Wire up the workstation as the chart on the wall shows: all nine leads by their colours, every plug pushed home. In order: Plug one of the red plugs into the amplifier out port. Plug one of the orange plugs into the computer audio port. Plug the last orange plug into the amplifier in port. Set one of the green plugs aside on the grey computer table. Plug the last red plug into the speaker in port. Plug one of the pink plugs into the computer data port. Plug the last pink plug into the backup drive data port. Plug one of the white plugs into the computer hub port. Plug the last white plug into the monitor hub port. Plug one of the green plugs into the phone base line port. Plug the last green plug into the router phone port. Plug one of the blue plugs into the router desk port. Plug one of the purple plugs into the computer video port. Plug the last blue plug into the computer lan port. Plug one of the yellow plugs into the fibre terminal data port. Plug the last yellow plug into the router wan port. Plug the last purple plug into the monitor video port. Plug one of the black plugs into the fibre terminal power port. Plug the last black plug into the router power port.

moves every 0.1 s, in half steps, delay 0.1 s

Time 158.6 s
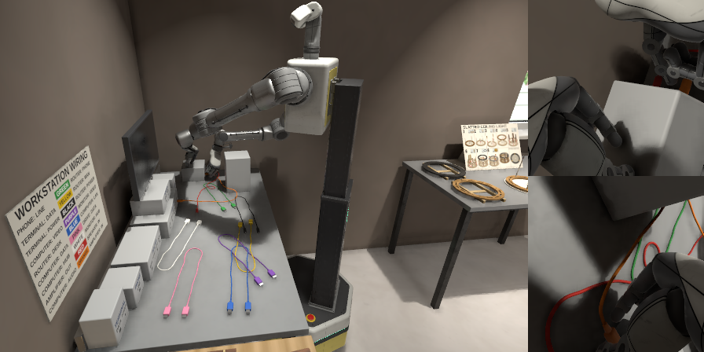C525 R424687657447581525519540411014t515530634i516572635m507546577r489543571e528622671 L397670654465593515463501407012t515469634i516429635m507453580r489457571e446584558

R513468501m500500502 L502474491e482480487
R519440501500504500500m500501502 L506442492i500498501
R525414501496508499500 L513418488i499496501
R527394499489520499500e518498513 L519400480
R526382497483532499500e515504502 L526388474
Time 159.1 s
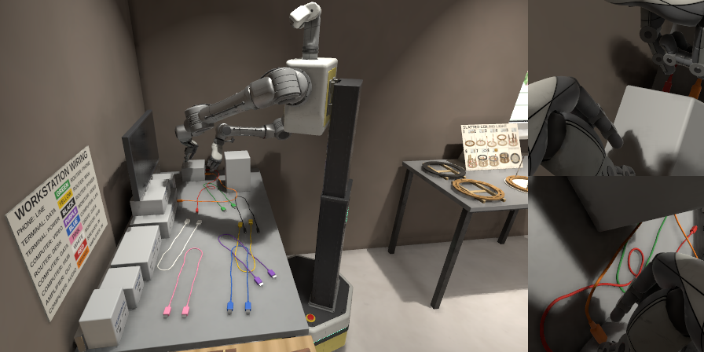C525 R428674658448581526517539410014t515530634i516572635m507547580r489543571e533622675 L397660653465593514464500407012t515470635i517431635m507453580r489457571e438577551

R526380495479542500500e513506496 L534390465499496498500i500499500
R526380497477546500500e510508493 L544402456498490494500
R534382496478548502500e515512485 L558426442497476488500
R546392495478546504500e522516481 L570450430496462485500
R565420494481540505500e542524478 L571472428498458484500
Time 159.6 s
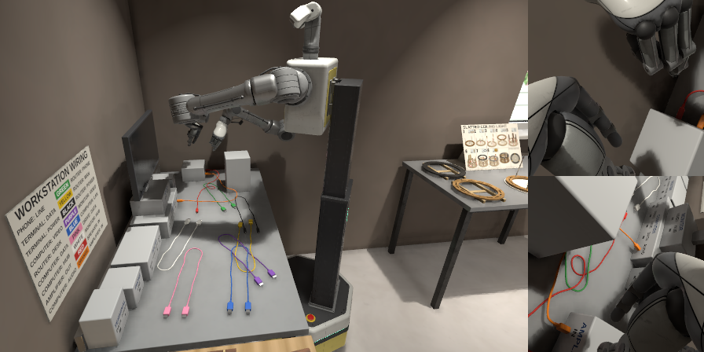C525 R436642658457586528481521404014t515530634i516572635m507547580r489543571e539625674 L407634643467594509473500404013t515470635i517429635m507453580r489457571e430564530

R577452493485534506500e559528473 L564490434498462486500
R573478494489526505500e561524474 L553498445499470488500
R560494498492516502500e552518479 L540500459500480492500
R533500499496508501500 L523502477499490496500
hold
